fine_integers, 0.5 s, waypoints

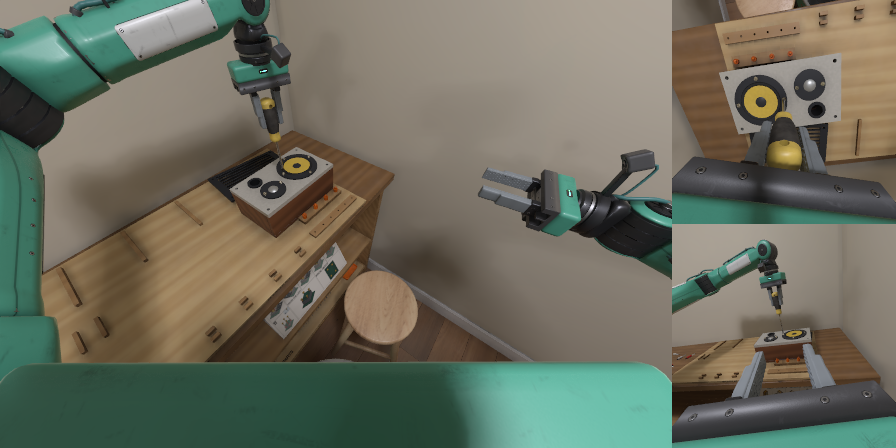R 448 -284 268, 50 87 0, 87 -50 0, 48. L 664 153 282, 0 -1 -100, -55 83 -1, 33. Base. Head 0 50. Camera 131 -2 539, 63 0 -77, 0 -100 0
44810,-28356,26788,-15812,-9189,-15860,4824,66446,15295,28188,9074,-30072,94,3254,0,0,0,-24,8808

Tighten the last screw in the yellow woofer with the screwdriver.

44828,-28344,26780,-15811,-9188,-15860,4824,66332,15226,28221,23450,-20895,40,0,0,1,-3,-16,8805
